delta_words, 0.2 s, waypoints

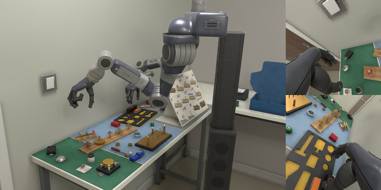R -50 557 1670, 1 100 1, -54 1 -84, 73, tips 15 3 125, 24 90 126, 7 91 126, -10 40 66, -22 39 59. L -262 399 1117, 1 100 0, 100 -1 -10, 50, tips 15 -14 124, 24 -78 125, 6 -80 125, -10 -41 66, -22 -39 60. Base. Camera 666, 0 30 95, 100 -2 0

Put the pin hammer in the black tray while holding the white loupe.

R left 15 up 7 near 35 cw 4 open 1t500500500i500500500m500500500r500500499l500500500 L right 7 down 41 near 6 ccw 3 close 4t500497500i500502500m500503500r500500500l500500500 B500500500
